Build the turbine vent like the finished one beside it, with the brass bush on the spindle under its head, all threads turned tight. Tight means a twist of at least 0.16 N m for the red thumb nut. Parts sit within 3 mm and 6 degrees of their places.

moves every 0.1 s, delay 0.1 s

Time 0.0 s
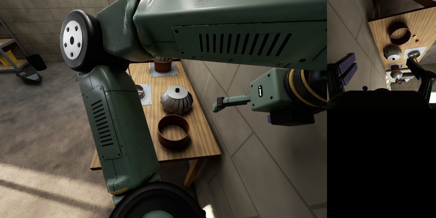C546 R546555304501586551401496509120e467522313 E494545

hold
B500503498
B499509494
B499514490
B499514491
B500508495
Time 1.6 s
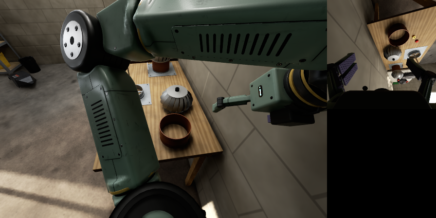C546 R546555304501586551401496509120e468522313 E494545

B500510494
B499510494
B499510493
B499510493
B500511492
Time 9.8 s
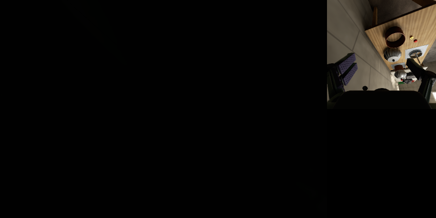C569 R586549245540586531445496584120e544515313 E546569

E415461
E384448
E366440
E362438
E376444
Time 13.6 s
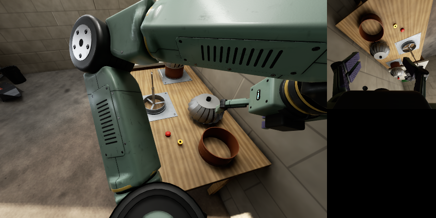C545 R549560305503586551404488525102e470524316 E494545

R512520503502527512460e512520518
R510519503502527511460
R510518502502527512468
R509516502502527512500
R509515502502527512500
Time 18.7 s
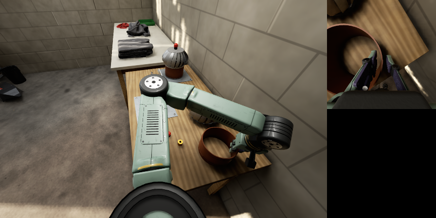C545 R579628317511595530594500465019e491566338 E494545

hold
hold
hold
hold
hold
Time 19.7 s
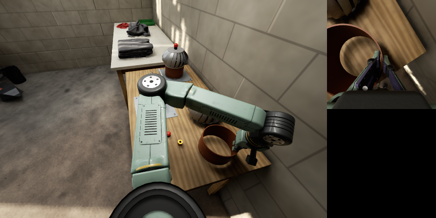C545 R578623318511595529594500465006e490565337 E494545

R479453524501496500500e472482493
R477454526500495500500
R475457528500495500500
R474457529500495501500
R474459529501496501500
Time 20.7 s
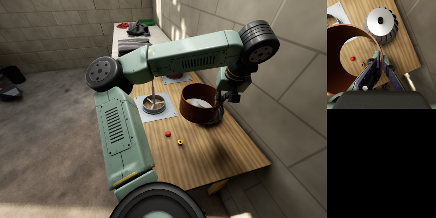C545 R553580347508595530598498480006e463547326 E494545

R468471537501494500500
R466473538500494501500
R465476539500494501500
R465480539501495500500
R464483541501495500500
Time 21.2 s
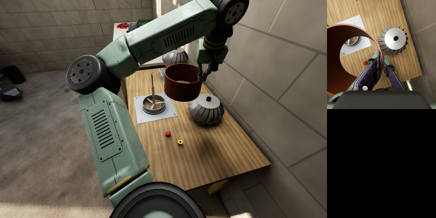C545 R536566366505595531599498490006e455544321 E494545

R463485542501495500500
R463489542501494501500
R463492542501495501500
R462494543501495500500
R463499543500495500500
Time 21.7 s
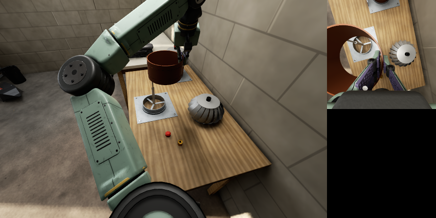C545 R517560387503595532600498498006e452543319 E494545

R467513539501495500500
R473529532501496501500
R481543522501496501500
R488551514e488531504
R494557507e486533502
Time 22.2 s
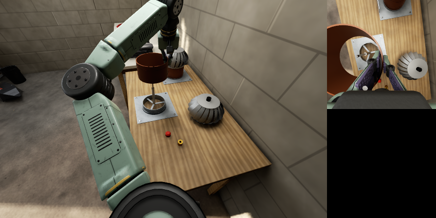C545 R503572404501595532600497506006e450548320 E494545

R498557504500499500500
R499558501
R500556500500499500500
R500552499
R500547499
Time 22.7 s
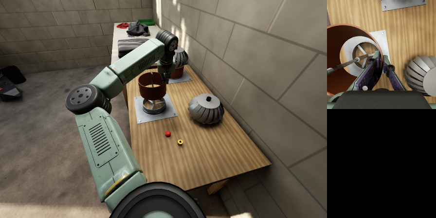C545 R502602405500595532600497507006e444564320 E494545

R500533500
R501520500
R500508500
hold
R500499500500499500500
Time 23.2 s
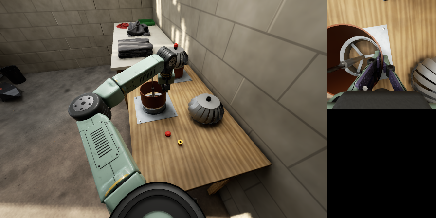C545 R502615405500595532600497507006e442572320 E494545

hold
R500499499500500501500
R500500499
R501505499
R501510498501500500500e498508499
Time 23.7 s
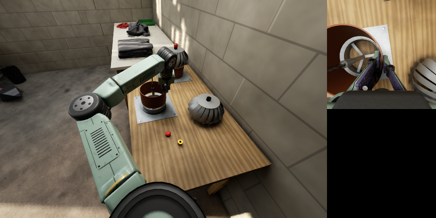C545 R502615405500595532600498508006e442572320 E494545

R501515498e496512498
R500516499
R500516500
R500515500
R500512500
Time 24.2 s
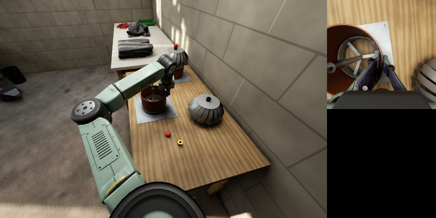C545 R502623405500594533600497508006e441577320 E494545

R500508500
R500505500
hold
hold
R500501500501500500538
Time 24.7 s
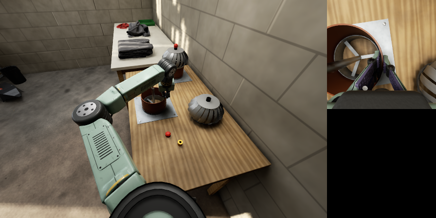C545 R502626405500594533600498508006e441579320 E494545

hold
R500500500
hold
hold
hold
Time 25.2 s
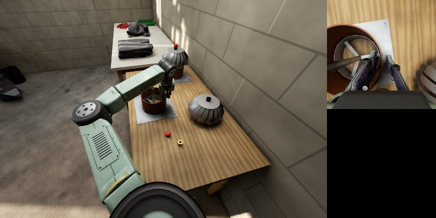C545 R502626405500594533600498508030e440579319 E494545

hold
hold
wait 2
R500492497
R500482492
R500469484500499500500
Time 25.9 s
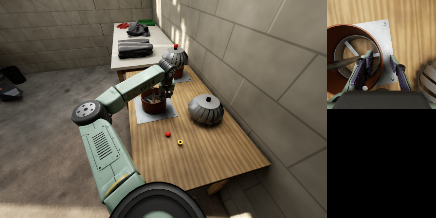C545 R502625404500594534600498508044e440578319 E494545

R500460475499498500500
R498460465499497500500
R498467458499497500500e484487484
R497481452499497500500
R498493447498496500500
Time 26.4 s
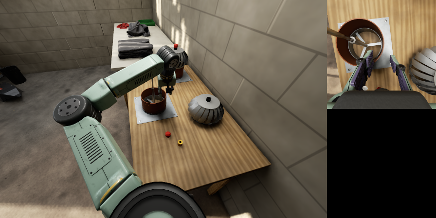C545 R502608390498594533599498511044e435569314 E494545

R500503445498495500500
R505511446498495500500
R510517448498495501500
R515520449497495501500e496507497
R519522450497495500500e502509503
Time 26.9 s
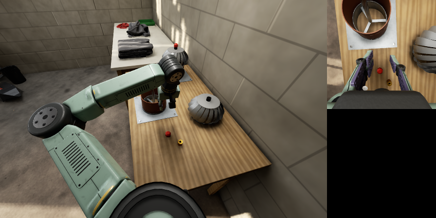C545 R503609364495595532598498519044e426568305 E494545

R522524452498495500500e504498505
R524525454498495500500e509485508
R525524456498495500500e513486513
R524523460498495500500e518497519
R522521466498496500500
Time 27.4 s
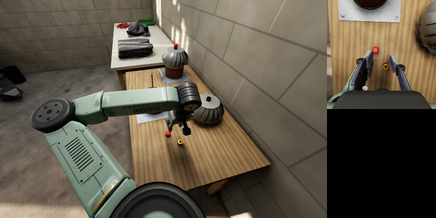C545 R514620340492595529596499528044e429566308 E494545

R516515476
R510509484499498499500
R505504492
hold
hold
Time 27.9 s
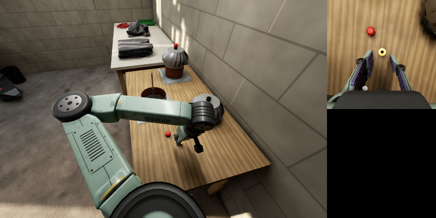C545 R521627328491596527594500533044e436567315 E494545

hold
hold
R500508502
R499516505
R499524507
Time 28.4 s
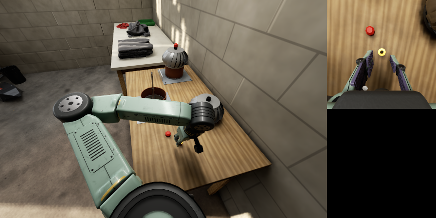C545 R521629329491596527595499533044e436568315 E494545

R498528508
R499524506
R499516504
R500508502
hold
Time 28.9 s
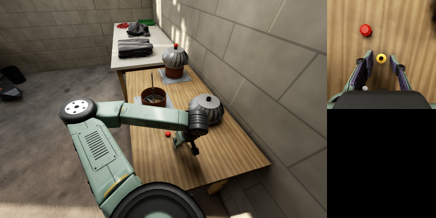C545 R520640332491596527595500533044e436573315 E494545

hold
hold
R499500500500500500460
R499500500500500500460
R500500500500500500460
R500500500500500500462
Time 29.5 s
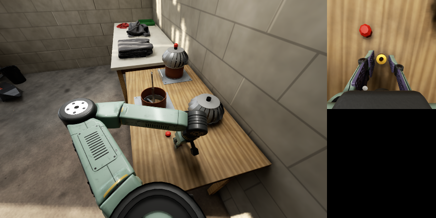C545 R520640332491596527595499533034e436573315 E494545

R500500500
hold
hold
hold
hold
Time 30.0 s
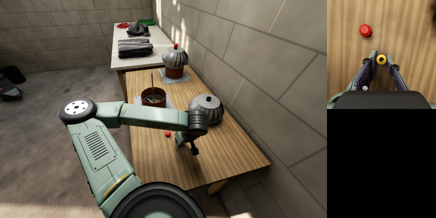C545 R520640332491596527595499533023e436573315 E494545

hold
R500491501
R498481504500501500500
R494466511500503500500e492486491
R490457519499504500500e491484488
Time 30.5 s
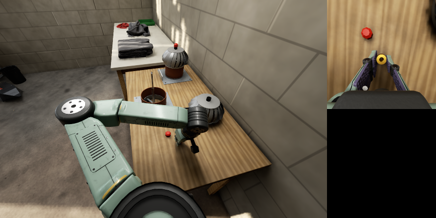C545 R520635333491596527595500532022e435571314 E494545

R487453525499504500500e489482486
R485454528500504500500e490483486
R484455531501505500500
R483455533500506500500
R483458533500506500500
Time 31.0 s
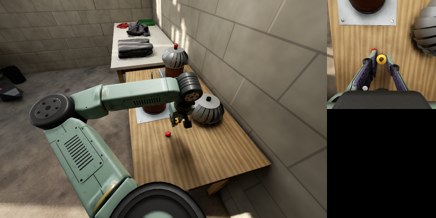C545 R513611347494596527597499524022e430563308 E494545

R482459534500505500500
R481462535501505500500
R480462537501505500500
R480465538501505500500
R479467540500506500500
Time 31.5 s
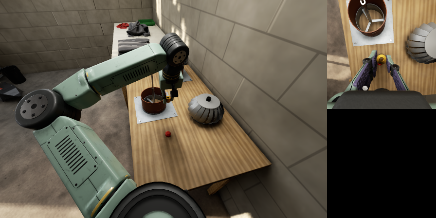C545 R503591365497596527599499514022e429557305 E494545

R478470543500506500500
R477474544501505500500
R476478545501505500500
R476481545501505500500
R477484544501505500500
